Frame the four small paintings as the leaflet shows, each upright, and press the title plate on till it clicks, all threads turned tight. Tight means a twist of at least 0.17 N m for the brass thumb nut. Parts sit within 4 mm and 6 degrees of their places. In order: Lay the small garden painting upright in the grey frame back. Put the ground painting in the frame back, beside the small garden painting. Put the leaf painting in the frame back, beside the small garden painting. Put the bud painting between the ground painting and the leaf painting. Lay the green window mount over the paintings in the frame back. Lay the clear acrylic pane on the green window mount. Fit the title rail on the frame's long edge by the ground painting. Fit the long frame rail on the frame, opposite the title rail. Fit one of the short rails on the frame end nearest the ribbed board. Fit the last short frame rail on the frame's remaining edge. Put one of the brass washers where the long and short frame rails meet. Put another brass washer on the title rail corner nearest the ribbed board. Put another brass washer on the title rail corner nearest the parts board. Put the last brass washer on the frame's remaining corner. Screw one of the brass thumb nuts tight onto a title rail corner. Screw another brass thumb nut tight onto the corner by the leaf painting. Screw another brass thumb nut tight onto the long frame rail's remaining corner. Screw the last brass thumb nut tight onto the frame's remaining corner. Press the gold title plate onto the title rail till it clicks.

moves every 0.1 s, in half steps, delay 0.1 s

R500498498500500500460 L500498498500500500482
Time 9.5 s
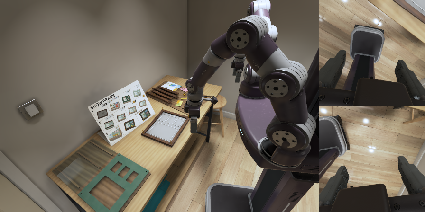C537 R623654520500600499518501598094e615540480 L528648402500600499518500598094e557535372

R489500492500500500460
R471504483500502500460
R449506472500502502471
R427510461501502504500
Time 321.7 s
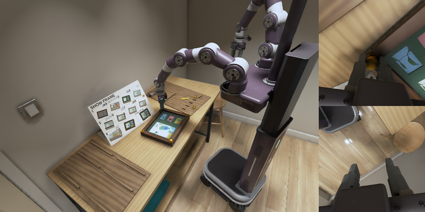C537 R637638568500600500452500588050e651524529 L486703513500600500511500401024e524593488

L502498500500500500509
hold
hold
L502498498500496500500
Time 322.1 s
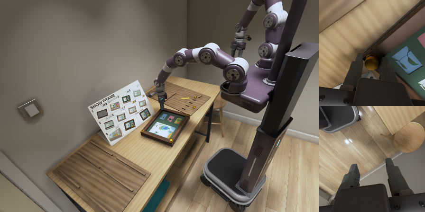C537 R637638567500600500452500588050e651524529 L486703513500600500511500401033e524593488

L502498498500480500500
L502498500500460502500
L502496500500436502500
L502496498500418500500
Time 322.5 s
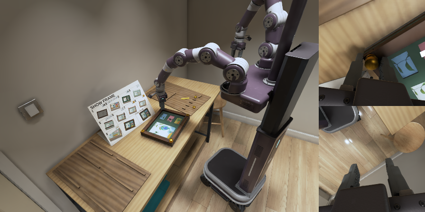C537 R637638568500600500452500588050e651524529 L486703513500600500533500406033e525593488

L502498498502410498500
L502500500502408500500
Re498498502 L502498500500410500500e506508499
L502498498500412500500
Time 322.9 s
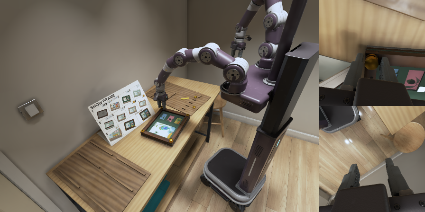C537 R637638568500600500452500588050e651524529 L486703513500600500586500448033e525593488

L502498498500424500500
L502498498500442500500
L502498500500468500500
hold
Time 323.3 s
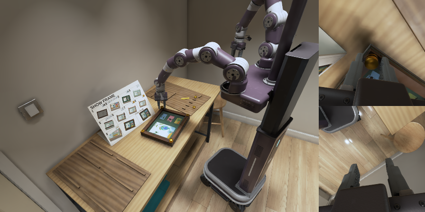C537 R637638568500600500452500588050e651524529 L486703513500600500600500495033e525593487

hold
hold
L502498498500500500483
hold
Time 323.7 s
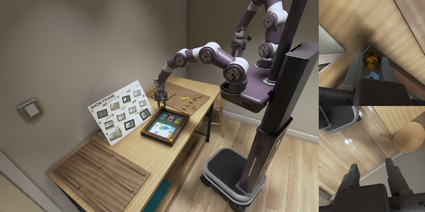C537 R637638568500600500452500588050e651524529 L486703513500600500600500499032e525593488

hold
hold
L502498500500510500500
L502498500500530500490
L502498498500552500500
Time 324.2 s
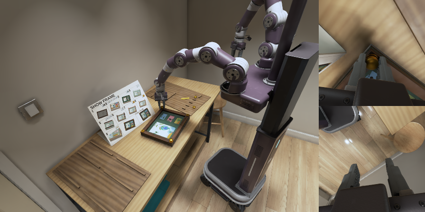C537 R637638568500600500452500588050e651524529 L486703513500600500600500496024e525593488

L502498500500574500500
L502498500500578500500
L502498500500568500500
L502498498500546500500
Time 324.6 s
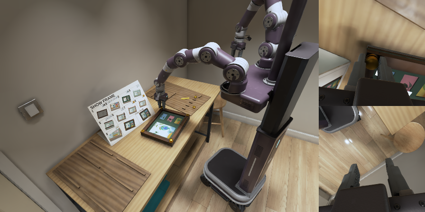C537 R637638568500600500452500588050e651524529 L486703513500600500587500450025e525594487

L502498498500520500500
hold
hold
L502498500500514502500
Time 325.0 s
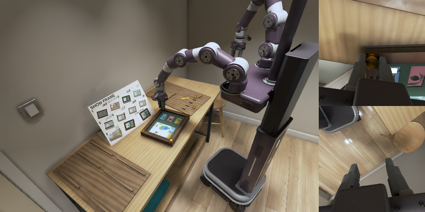C537 R637638568500600500452500588050e651524529 L486703513500600500574500433024e525594487

L502498500500526502500
L502498498500532500500
L502498498500534500500
L502498498500522500500
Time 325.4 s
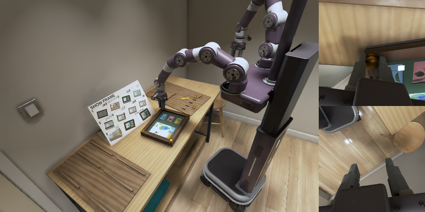C537 R637638568500600500452500588050e651524529 L486703513500600500563500422023e525593487

hold
hold
L502498500500502500514
hold
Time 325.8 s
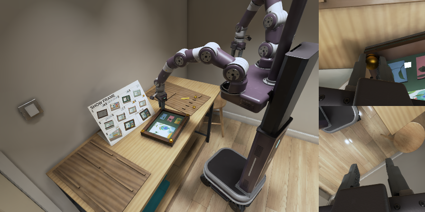C537 R637638568500600500452500588050e651524529 L486703513500600500555500417023e525593487

hold
hold
L502494498
L502476498
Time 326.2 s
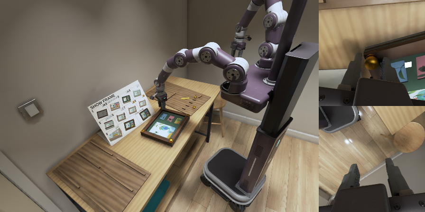C537 R637638568500600500452500588050e651524529 L486703513500600500554500416037e525593487

L507458503500496500500
L529450516500480500500
L553454528500462500500
L569470539500450500500
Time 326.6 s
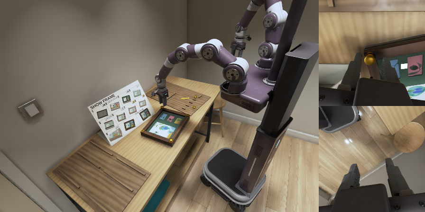C537 R636638567500600500452500588050e651524529 L490695515500600500563501422037e527586488

L579490548500444498500
L581498549500442498500
L581500547502440498500
L581500547502440498500
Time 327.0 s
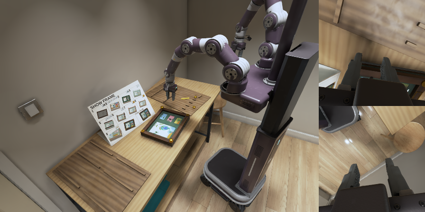C537 R637638568500600500452500588050e651524529 L506692525499600500590500456037e536579495

L581498547502440498500
L583500547500440498500
L583498547500440500500
L583498547502440500500
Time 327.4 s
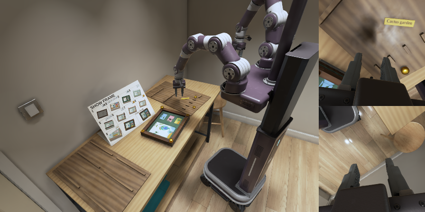C537 R637638568500600500452500588050e651524529 L522692535500600500600500495037e546578502

L583500547502440498500
L581500547502440498500
L581500547502440498500
L579504546502442498500
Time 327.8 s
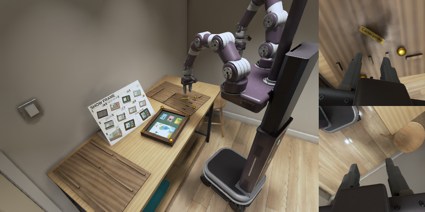C537 R637638568500600500452500588050e651524529 L541692547499600499589501545037e558578509

L572512543502446498500
L552530530502462498500
L529546517502478500500
L513544506502490500500
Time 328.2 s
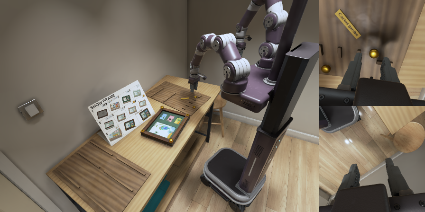C537 R637638568500600500452500588050e651524529 L554696554500600499570501571037e567582514

L504530501
L502514498
L502504498
hold
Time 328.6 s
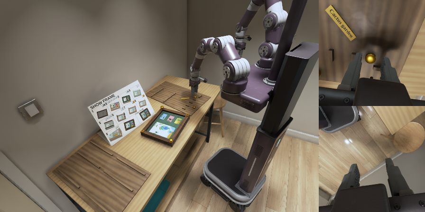C537 R637638568500600500452500588050e651524529 L556703555500600500567500574037e568589516

hold
hold
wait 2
L497498496
hold
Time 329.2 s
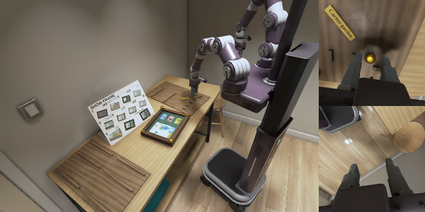C537 R637638568500600500452500588050e651524529 L556703555500600500567500574037e568589516

hold
hold
L509510492
L516522485
L512530486
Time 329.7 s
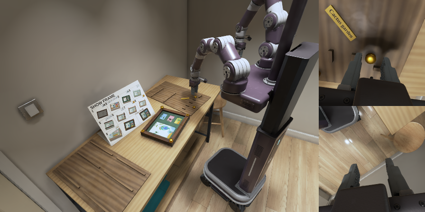C537 R637638568500600500452500588050e651524529 L556704555500600500567500574037e568589516

L505532493
L501528496
L501520496
L500508498
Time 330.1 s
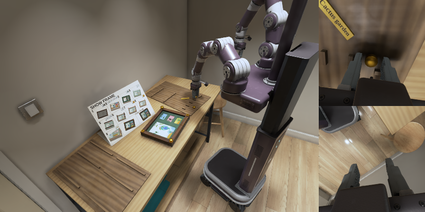C537 R637638568500600500452500588050e651524529 L558711553500600500567500574037e568595517

L500502498
hold
hold
L500498498500500500478
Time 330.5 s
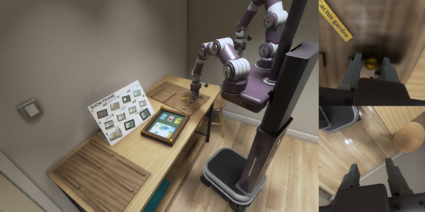C537 R637638568500600500452500588050e651524529 L558713553500600500567500574037e568596517

hold
hold
hold
L502494498
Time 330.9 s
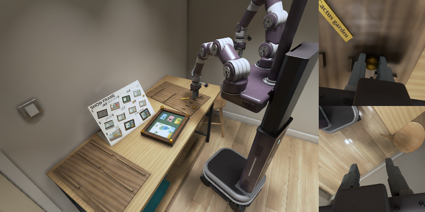C537 R637638568500600500452500588050e651524529 L558713553500600500567500574024e568596517

L502478498
L499456496500498500500
L495432493500494500500
L485422484500486500500
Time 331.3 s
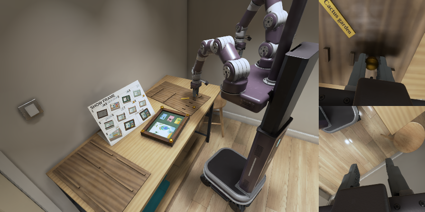C537 R637638568500600500452500588050e651524529 L558706553500600500566500575024e568591516

L463442461500464498500
L439470437498442498500
L427488429498430498500
L425496425498428500500
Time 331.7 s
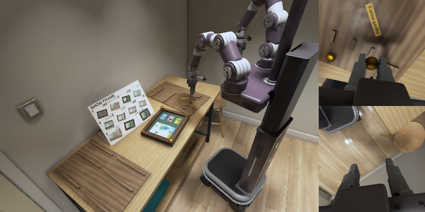C537 R637638568500600500452500588050e651524529 L550696545500600500545500589024e563579511

L425498425500428502500
L427498425500428500500
L429498425498428500500
L427500425498428500500
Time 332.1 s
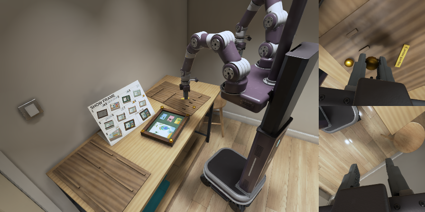C537 R637638568500600500452500588050e651524529 L532695528501600501485500599024e551575502

L425500425498426500500
L427498425498426502500
L427498425498428502500
L427500425500428500500
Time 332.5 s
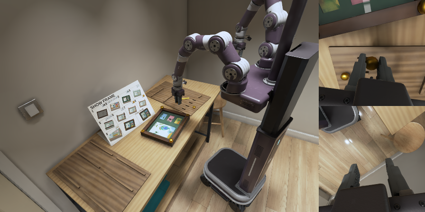C537 R637638568500600500452500588050e651524529 L516695512501600500435500576024e540575492

L427500425500428500500
L427498425498428502500
L427498427498428502500
L429498425498426500500
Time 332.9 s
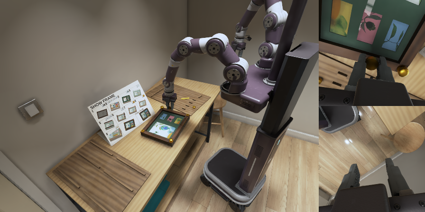C537 R637638568500600500452500588050e651524529 L500695496501600501405500531024e530576481

L427496425498426502500
L427498425498428502500
L427498427500428500500
L427498427500428502500
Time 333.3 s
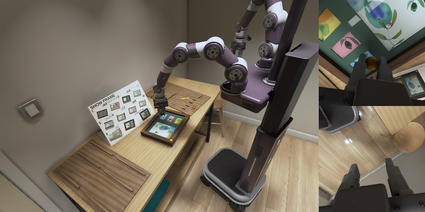C537 R637638567500600500452500588050e651524529 L484695480501600500403501476024e522579469

L427498425498428502500
L429498427498428500500
L432498430498430500500
L434498434498434502500
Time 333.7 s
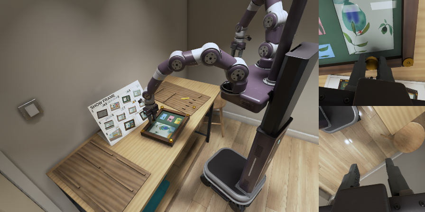C537 R636638567500600500452500588050e651524529 L468695464501600501430501429024e515585459

L444500442498444502500
L456502453498454502500
L472508468500470502500
L485512482500484502500
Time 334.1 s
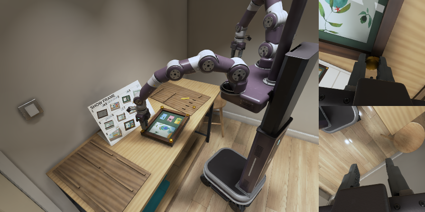C537 R636638567500600500452500588050e651524529 L456696453501600500462500407024e511594451

L495506493498492502500
hold
hold
L502498500
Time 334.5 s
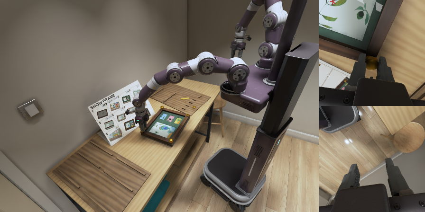C537 R636638567500600500452500588050e651524529 L455698451500600500467500406024e510598450

hold
hold
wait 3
L504496499
L504494501
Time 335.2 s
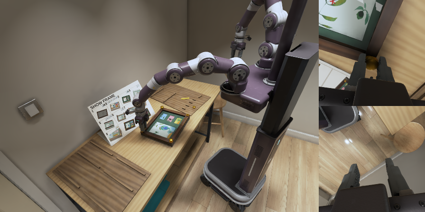C537 R636638567500600500452500588050e651524529 L455698451500600500467500406024e510598450

hold
hold
hold
L500500500
L496502503
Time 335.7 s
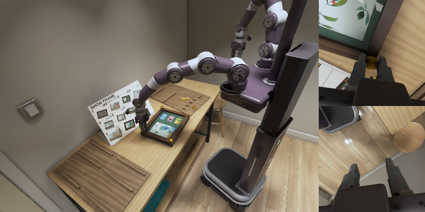C537 R636638567500600500452500588050e651524529 L455698452500600500467500406024e510597450

L495502505
L497502505
L494502503
L494504503
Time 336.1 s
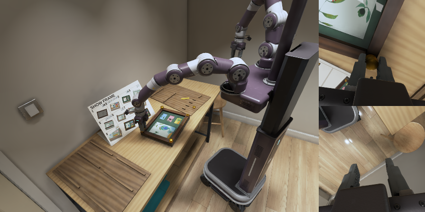C537 R636638567500600500452500588050e651524529 L454699452500600500467500406024e510600450

L496504503
L498506502
L498508502
L500508502
